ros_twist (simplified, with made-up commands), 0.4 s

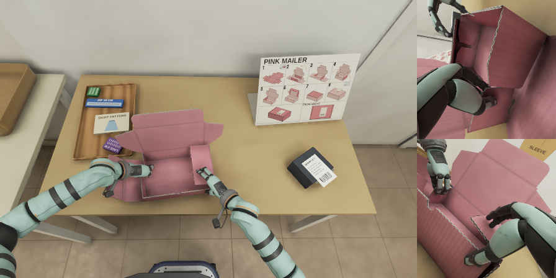R 455 -102 87, 36 42 -83, 77 38 52, 67, tips 13 3 106, 18 87 104, 3 79 105. L 519 121 52, 47 2 -88, -4 100 0, 0, tips 13 -35 103, 17 -45 104, 2 -42 104. Base. Camera 178 -86 897, 49 -4 -87, -1 -100 4

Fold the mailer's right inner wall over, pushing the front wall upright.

right_twist: {linear: {x: 0.002, y: 0.004, z: -0.011}, angular: {x: -0.29, y: 0.27, z: 0.18}}
right_gripper: {position: 0.047}
right_thumb: {thumb_x: 0.001, thumb_y: 0.007, thumb_z: 0.000}
right_index: {index_x: 0.000, index_y: -0.005, index_z: 0.002}
right_middle: {middle_x: 0.000, middle_y: -0.003, middle_z: 0.000}
left_twist: {linear: {x: 0.000, y: 0.000, z: 0.000}, angular: {x: 0.00, y: 0.00, z: 0.00}}
left_gripper: {position: 0.000}
left_thumb: {thumb_x: 0.000, thumb_y: 0.000, thumb_z: 0.000}
left_index: {index_x: 0.000, index_y: 0.000, index_z: 0.000}
left_middle: {middle_x: 0.000, middle_y: 0.000, middle_z: 0.000}
cmd_vel: {linear: {x: 0.000, y: 0.000}, angular: {z: 0.000}}
